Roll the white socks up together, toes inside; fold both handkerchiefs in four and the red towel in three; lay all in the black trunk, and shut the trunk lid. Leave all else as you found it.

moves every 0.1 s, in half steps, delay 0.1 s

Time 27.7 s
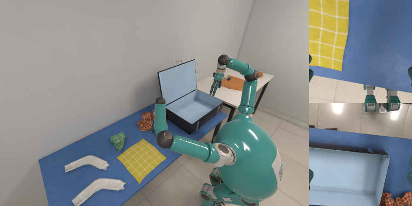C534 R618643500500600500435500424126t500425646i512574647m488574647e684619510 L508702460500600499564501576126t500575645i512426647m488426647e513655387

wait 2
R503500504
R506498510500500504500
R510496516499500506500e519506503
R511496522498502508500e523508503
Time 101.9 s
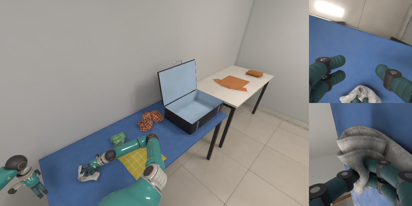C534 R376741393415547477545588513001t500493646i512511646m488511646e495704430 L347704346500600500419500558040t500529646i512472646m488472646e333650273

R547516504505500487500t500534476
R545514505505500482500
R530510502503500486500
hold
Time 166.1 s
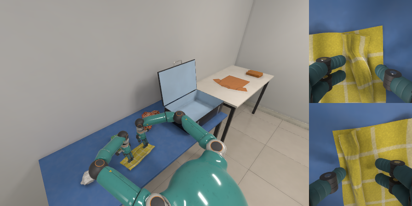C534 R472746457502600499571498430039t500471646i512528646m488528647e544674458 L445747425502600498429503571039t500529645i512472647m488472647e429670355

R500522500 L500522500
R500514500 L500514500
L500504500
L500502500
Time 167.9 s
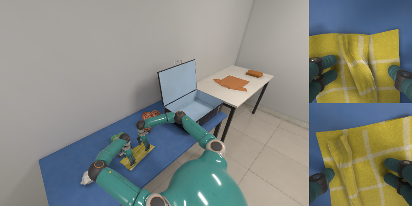C534 R474750455502600498571498430069t500455645i512541646m488541647e546675459 L447750422502600498429502571071t500548645i512459647m488459647e428672354

R501500498 Lt500498501
Lt500495501i500497500m500498500
Rt500501500 Lt500494500
Rt500502500 Lt500497500i500501500m500501500
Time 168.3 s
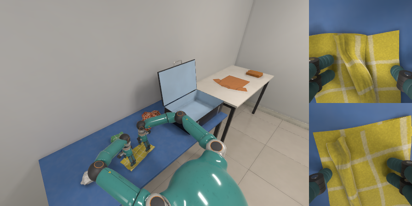C534 R474750455502600498571497430075t500452645i512544646m488544647e546675459 L448750422502600498429502571076t500549645i512455646m488456647e428671353

Rt500503500 Lt500494500i500505500m500505500
Rt500502500 Lt500491500i500508500m500508500
R500502500502500501500 Lt500491500i500508500
Lm500505500
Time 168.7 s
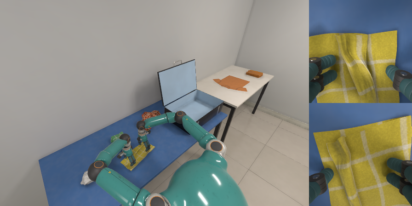C534 R474750455502600498571497430072t500454645i512544646m488544647e546675459 L448750422502600499429502571064t500542645i512460646m488461647e428671353

R500502500503500504500 Lt500496500i500505500m500504500
R500502500503500504500 Lm500504500
R503502499504500502500t500498500i500503500m500503500
R504504497i500504500m500504500 Lt500498500i500502500
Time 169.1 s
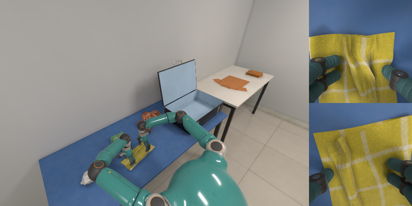C534 R475750455500600500571501430073t500454645i512544646m488544646e547675460 L448750422502600499429502571055t500538645i512466646m488466647e428671353

R505504496t500495500i500507500m500507500
R505504496i500507500m500507500
R505504496t500495500i500509500m500509500 Lm500501500
R506504497t500496500i500507500m500508500
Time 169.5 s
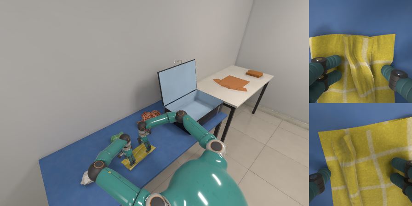C534 R475750454500600501571501430083t500450645i512550646m488550646e547674460 L448750422502600499429502571053t500537645i512466647m488467647e428671353

R506504497t500495500i500508500m500509500
R505504496t500496500i500506500m500507500
R505504496t500495500i500507500m500508500
R505504496t500496500
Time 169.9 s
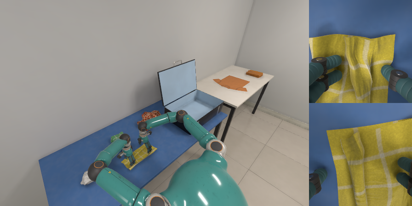C534 R476750453500600501571501430099t500444645i512560647m488560646e548674460 L448750422502600498429502571053t500537645i512467647m488467647e428671353

R504504497
Ri500500499m500501500
Ri500498500m500499500
Ri500497500m500498500
Ri500497500m500497500
R501496498t500506500i500492500m500492500 L498496499t500492499i500506499m500506499
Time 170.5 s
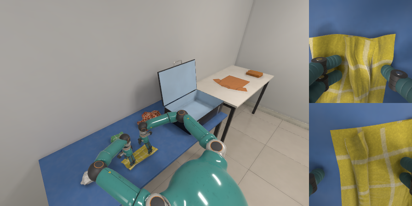C534 R477750452500600500571501430103t500441645i512561646m488562646e549674460 L448750422502600498429502571053t500537645i512467647m488467647e428671353

R500484500t500510500i500487500m500487500 L498484499t500480496i500515497m500515497
R500476500i500487500m500487500 L499474502t500469490i500524493m500524493
R500480500t500506500i500487500m500487500 L501478503t500470488i500525492m500525492
R502488501t500504500i500487500m500487500 Lt500511504i500492503m500491503
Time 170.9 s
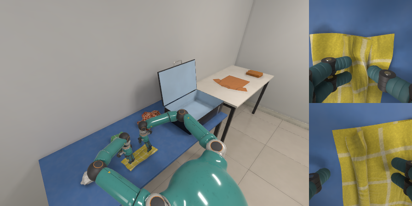C534 R477746452499600501571501430079t500451645i512546646m488547646e549672460 L448746422502600498429503571001t500507637i512489641m488489641e428670353

Rt500504500i500487500m500487500 L499498502i500483506
Rt500506500i500488500m500488500
Rt500508500i500490500m500489500 L500498500
Rt500509500i500495500m500496500 Lt500503501
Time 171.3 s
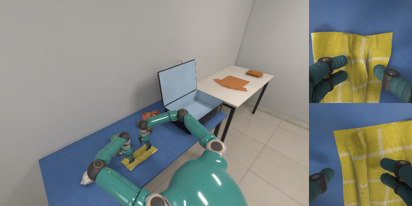C534 R477746452500600501571501430061t500456645i512533646m488534646e550672461 L448746422502600498429503571036t500527645i512474646m488474646e428669353

R500500500t500512500i500496500m500496500 L500500500
R500508500t500505500i500499500m500499500 L499510502
R503524499498500499500t500510498i500490498m500490498 L496526503
R504534500496500498500t500505500i500499500m500498500 L496534503
